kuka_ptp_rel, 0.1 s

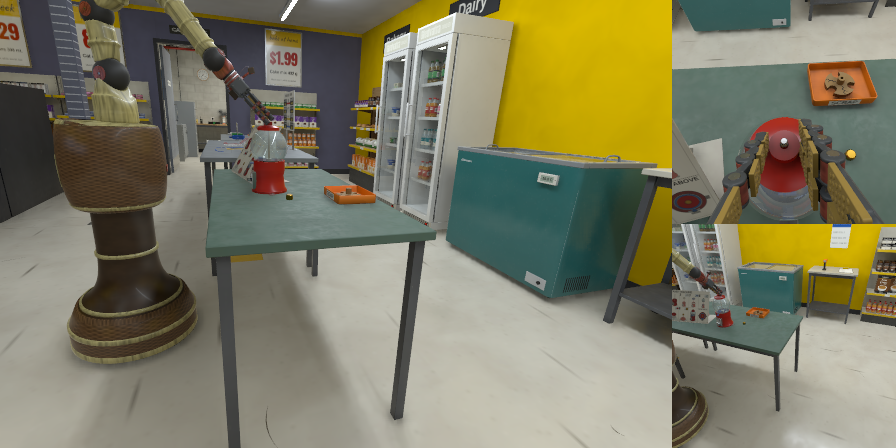R joints 33 -7 50 97 90 19 69, 603 -269 1046, 68 -7 -73, -9 -100 0, 33. Torso joints 253. Base. Camera 297 -1725 1050, 38 87 -29, 92 -39 4

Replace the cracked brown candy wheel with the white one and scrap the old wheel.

GRIP(45.9)
